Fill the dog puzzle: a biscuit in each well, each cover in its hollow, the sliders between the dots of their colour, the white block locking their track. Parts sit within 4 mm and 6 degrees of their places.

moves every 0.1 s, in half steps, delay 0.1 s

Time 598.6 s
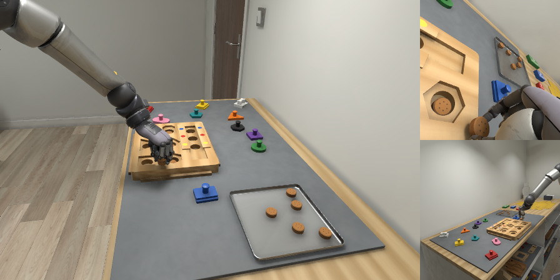C529 R465595397501600500593499462012t512522604i513556605m506537555r492535548e408500361

R450498531e498500500
R472498517
hold
hold
hold
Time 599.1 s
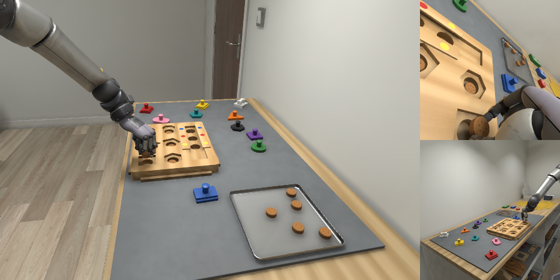C529 R454595403500600500593500463012t512522604i513556605m506537555r492535548e407501361

hold
hold
R500500500
hold
R500500500
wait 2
R500510498e507502503
R500518498e511506506
R500524498e516508510
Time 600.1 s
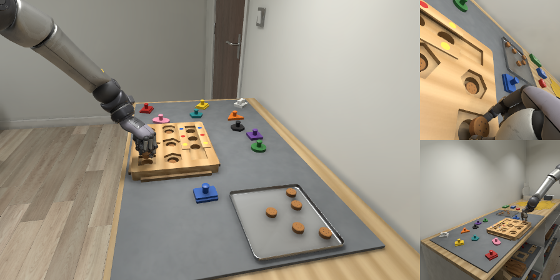C529 R454596403500600500593500463012t512522604i513556605m506537555r492535548e407501361

R498520500502500498500e513506508
R498516500
R498512500
hold
hold
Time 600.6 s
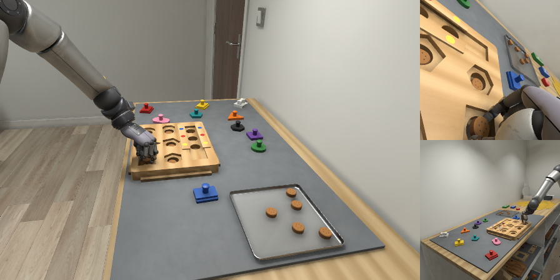C529 R454600403501600500593500463012t512522604i513556605m506537555r492535548e410502363

R498500498
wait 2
Rt501506499i501495499r500501500
R500498500t500502500i500498500r500501500
Rt500499500i500501500r500499500
R500496500t500498500i500502500r500499500
R498490500t500497500i500503500
R500482498t500496500i500504500
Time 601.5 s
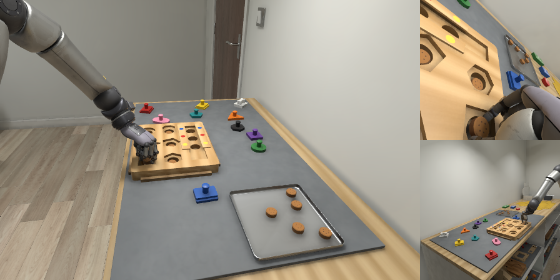C529 R454600403501600500593500463014t512520605i513557605m506537555r492535548e410503363

R509474492500498500500i500504500m500500503r500500503
R524472484m500500505r500499505
R554478469m500500505
R580486454500498500500m500500504r500500504e542488473
R600494443e554492473
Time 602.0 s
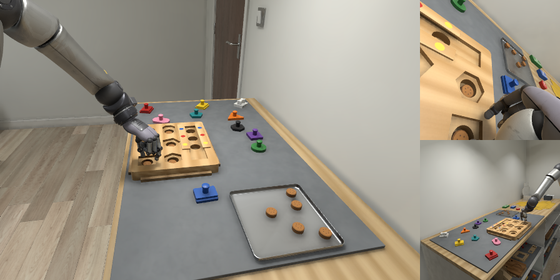C529 R459596401501600500593500464020t512517605i513562605m506537559r492534553e411500360

R609496437500498500500m500500502e558494472
R611498433500498500500e557498474
R611498433500496498500e559502474
R611498435e560506472
R611498435500496498500e564510469
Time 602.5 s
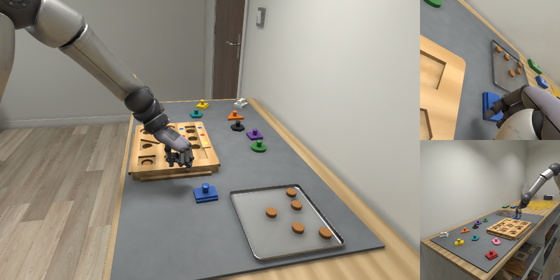C529 R482595387500600501594500466020t512516605i513562605m506537562r492534555e424499353

R611498435e565512467
R611498435e567516463
R611498435500498498500e568520460
R611498435500496498500
R609498435
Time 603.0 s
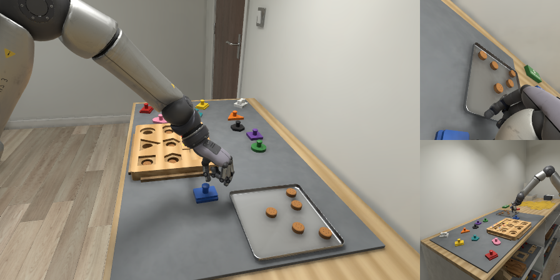C529 R508595373500600500595500468020t512516605i513562605m506537562r492534555e439502345

R609498435500496500500
R611498435e570542444
R611498435500498498500e569550440
R609498435500498498500
R604502440500496498500
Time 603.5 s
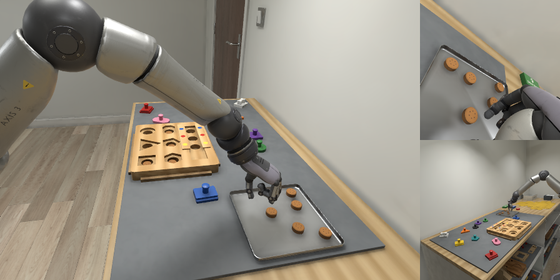C529 R533595359500600500595501470020t512516605i513562605m506537562r492534555e455510333

R583518452
R557532466
R529538481
R511536492
R500528500
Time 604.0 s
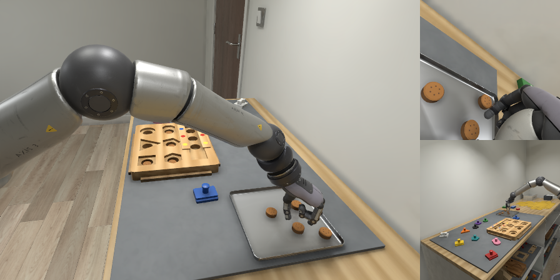C529 R550600348500600500596500472020t512516605i513562605m506537562r492534555e465522327

R498520500
hold
R498502500
hold
hold
